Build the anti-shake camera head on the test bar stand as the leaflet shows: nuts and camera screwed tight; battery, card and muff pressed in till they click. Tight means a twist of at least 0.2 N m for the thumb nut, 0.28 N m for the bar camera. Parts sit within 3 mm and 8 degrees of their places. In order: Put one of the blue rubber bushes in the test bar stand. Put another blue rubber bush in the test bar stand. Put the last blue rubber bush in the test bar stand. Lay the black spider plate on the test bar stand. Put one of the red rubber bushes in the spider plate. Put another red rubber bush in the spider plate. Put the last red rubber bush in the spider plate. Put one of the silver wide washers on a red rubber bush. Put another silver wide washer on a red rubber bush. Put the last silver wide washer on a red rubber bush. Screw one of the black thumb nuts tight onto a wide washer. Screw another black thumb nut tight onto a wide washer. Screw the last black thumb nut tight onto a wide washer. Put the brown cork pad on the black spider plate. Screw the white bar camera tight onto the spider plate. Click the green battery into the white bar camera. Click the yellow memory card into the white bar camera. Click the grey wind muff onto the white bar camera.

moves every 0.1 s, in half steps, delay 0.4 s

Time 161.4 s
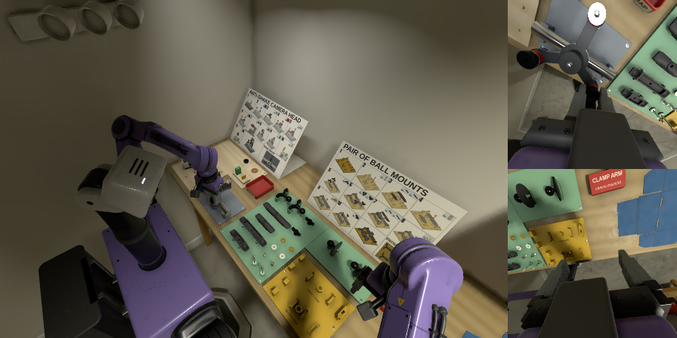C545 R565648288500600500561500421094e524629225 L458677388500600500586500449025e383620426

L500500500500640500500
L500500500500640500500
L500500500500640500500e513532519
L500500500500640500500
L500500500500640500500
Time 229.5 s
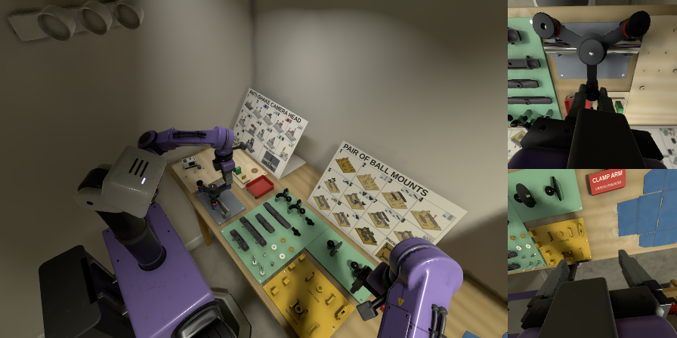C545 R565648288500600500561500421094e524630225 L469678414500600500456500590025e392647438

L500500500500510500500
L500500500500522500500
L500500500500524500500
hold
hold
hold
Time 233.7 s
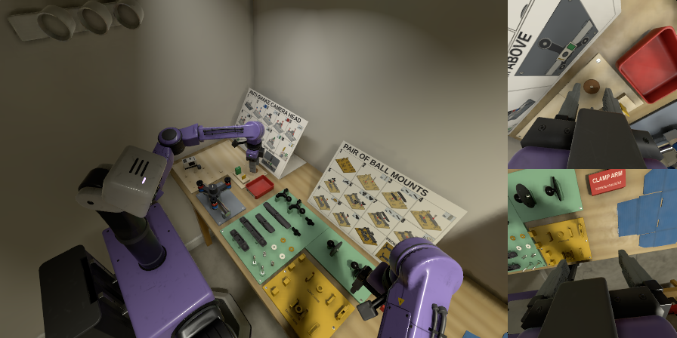C545 R565648288500600500561500421094e524630225 L497697453500600500470500405044e415641436

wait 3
L500512500
L500524502
L498528502
L500522502
L500512500
L500506500
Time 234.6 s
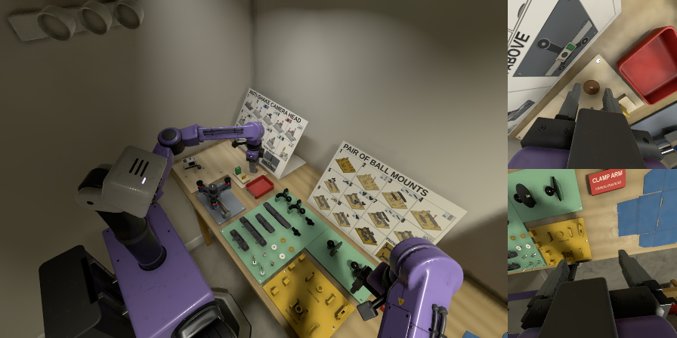C545 R565648288500600500561500421094e524629225 L497698453500600500470500405044e414642436

hold
hold
L500500500500500500487
hold
hold
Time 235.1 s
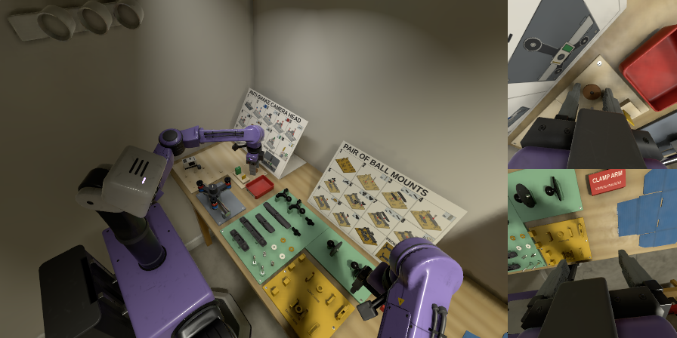C545 R565648288500600500561500421094e524629225 L497702453500600500470500405043e414643436

hold
L500500500500498500496
hold
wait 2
L494472494500498500500e490494500
L487446485500492500500e482484499
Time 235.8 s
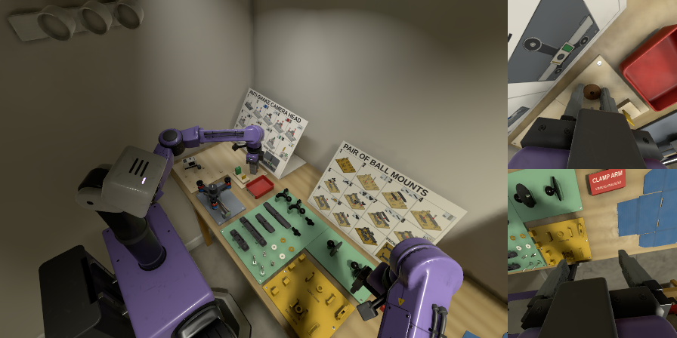C545 R565648288500600500561500421094e524630225 L497702453500600500470500405033e414643436

L468422460500480500500
L449418438500468500500
L434418421500460500500
L428420415498456502500
L426422412498454502500e433460485
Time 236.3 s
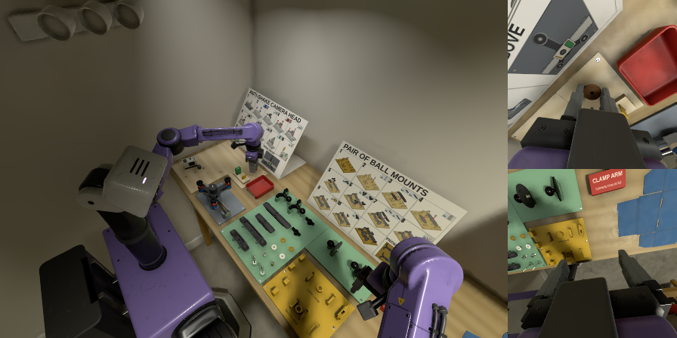C545 R565648288500600500561500421094e524629225 L495695451500600500475500403033e412641436

L426424412498452502500e435464483
L426434410498452502500e437468481
L426446410498452502500e439470479
L424464408498452502500e441478479
L424476408498452502500e441488481
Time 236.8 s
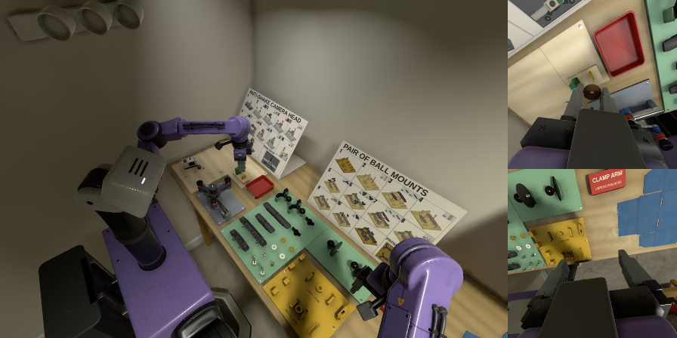C545 R565648288500600500561500421094e524629225 L482679435501600501503501400033e399632435

L424484408498452502500
L428488413498454502500
L441500429498462502500e460506490
L458512450498472502500e476518501
L477516473
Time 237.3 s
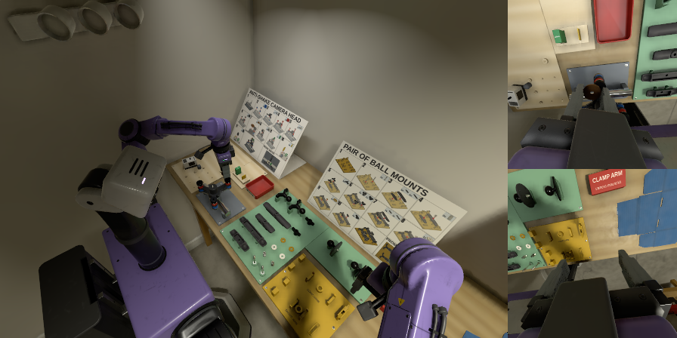C545 R565648288500600500561500421094e524629225 L466669416501600501538501408033e385627431

L491510488498492502500
L496504496
hold
hold
hold
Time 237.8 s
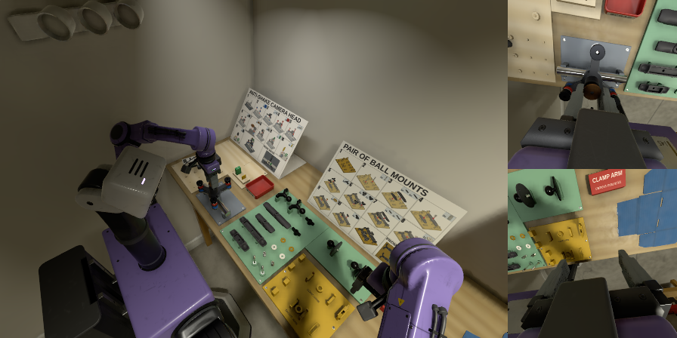C545 R565648288500600500561500421094e523630225 L456670404501600501558500418033e377629429

L500506502
L500510502
L500514500
L500514500
L500514500
L500514500
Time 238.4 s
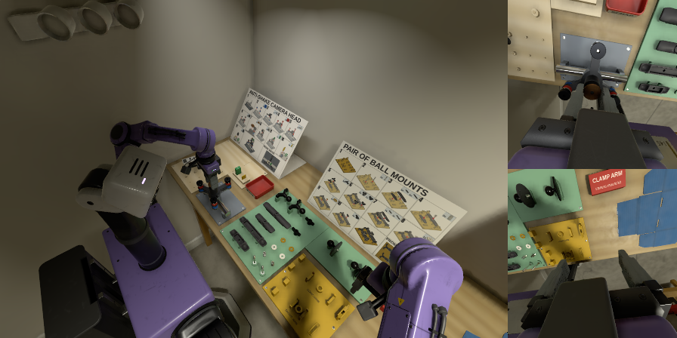C545 R565648288500600500561500421094e524630225 L455671403500600500559500419033e377630429

L500512500
hold
hold
hold
L500500500500500500514
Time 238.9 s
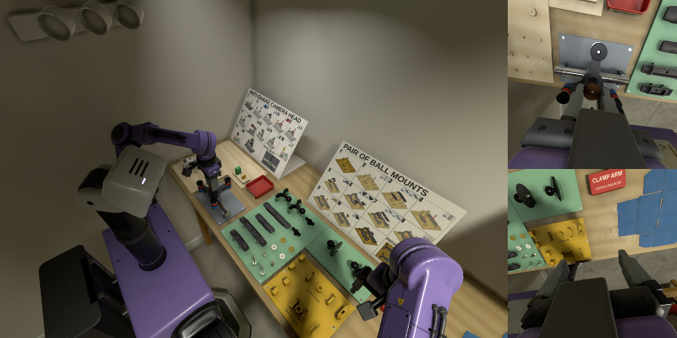C545 R565648288500600500561500421094e524630225 L455674404500600500559500419033e376631430

L500500500500500500510
hold
hold
L498488504500498500500
L494464510500494500500
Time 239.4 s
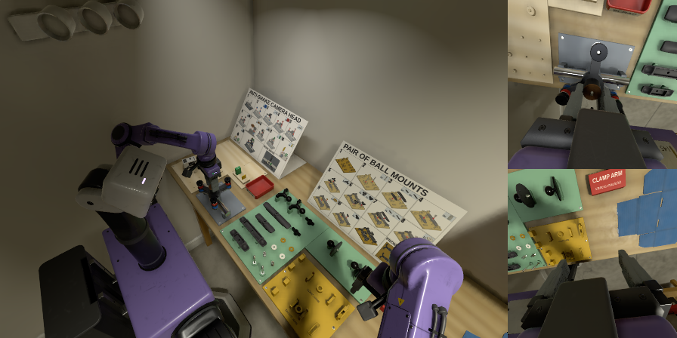C545 R565648288500600500561500421094e524630225 L455674403500600500559500419047e376631430

L483454525500484500500e482506497
L468464545500470500500e470532503
L457484562500460500535e462554506
L453500572500454500500e458566506
L451508574500452500500
